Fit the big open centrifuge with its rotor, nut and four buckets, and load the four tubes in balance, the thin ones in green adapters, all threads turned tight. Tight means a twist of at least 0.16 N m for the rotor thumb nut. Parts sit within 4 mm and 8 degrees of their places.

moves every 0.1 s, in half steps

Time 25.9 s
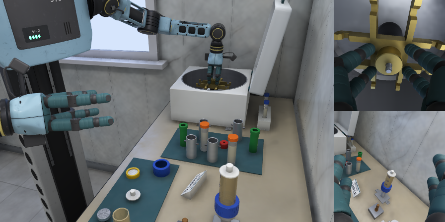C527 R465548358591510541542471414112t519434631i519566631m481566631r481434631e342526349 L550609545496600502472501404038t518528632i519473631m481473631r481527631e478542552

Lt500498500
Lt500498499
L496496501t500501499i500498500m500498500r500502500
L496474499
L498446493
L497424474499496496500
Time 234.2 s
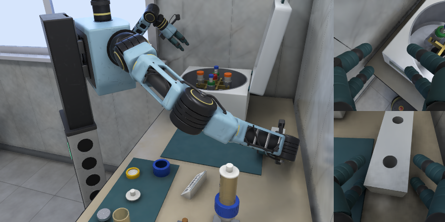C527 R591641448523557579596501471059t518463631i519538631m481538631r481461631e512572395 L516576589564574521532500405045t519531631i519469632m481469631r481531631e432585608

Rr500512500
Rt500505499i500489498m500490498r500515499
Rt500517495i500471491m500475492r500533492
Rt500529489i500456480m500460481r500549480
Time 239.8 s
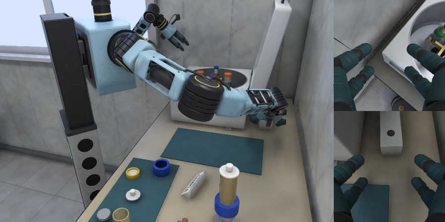C527 R589622471524568569595500468065t519459631i519541631m481541631r481459631e516563395 L516576589564574521532500405045t519531631i519469632m481469631r481531631e432585608

R465414422484522506500
R468416427484522506500
R475428439488518507500
R479442453490514506500
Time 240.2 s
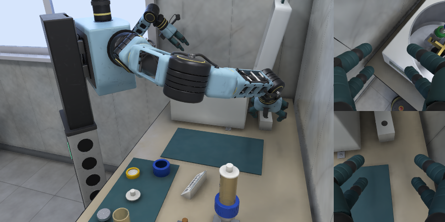C527 R585610459530575559590499456065t519459631i519541631m481541631r481459631e507548387 L516576589564574521532500405045t519531631i519469632m481469631r481531631e432585608

R489464472495508505500
R493482488
hold
hold
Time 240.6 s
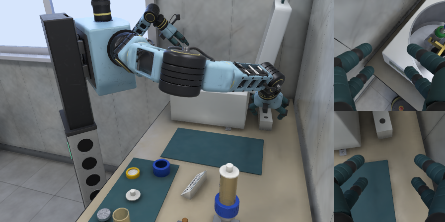C527 R584606457530576557589500454065t519459631i519541631m481541631r481459631e505544386 L516576589564574521532500405045t519531631i519469632m481469631r481531631e432585608

hold
hold
hold
hold
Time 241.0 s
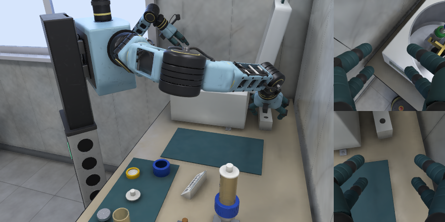C527 R584606457530576557589500454065t519459631i519541631m481541631r481459631e505544386 L516576589564574521532500405045t519531631i519469632m481469631r481531631e432585608

hold
hold
hold
hold
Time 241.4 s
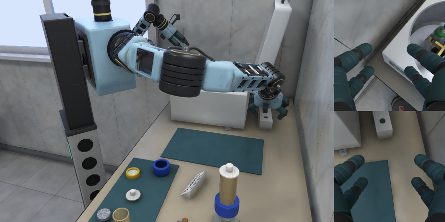C527 R584606457530576557589500454065t519459631i519541631m481541631r481459631e505544386 L516576589564574521532500405045t519531631i519469632m481469631r481531631e432585608

done
